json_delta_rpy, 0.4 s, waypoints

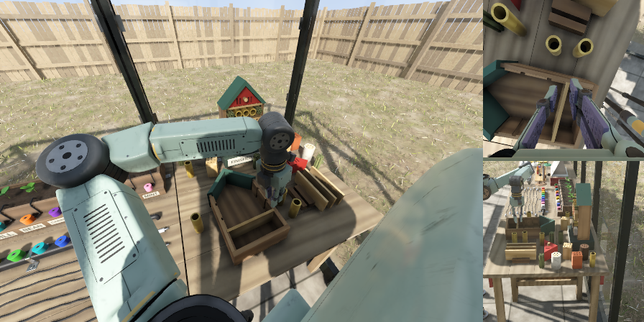R 422 -321 139, -3 -13 -99, -100 -5 3, 22. Base. Camera 224 -51 562, 61 -45 -65, -59 -80 0

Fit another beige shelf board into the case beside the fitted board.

{"arm": {"position": {"x": 6.7, "y": -92.0, "z": 0.0}, "rotation": {"roll": 3.9, "pitch": 1.2, "yaw": 32.2}}, "base": {"forward": 0.2, "left": 0.0, "turn_left": 0.0}}
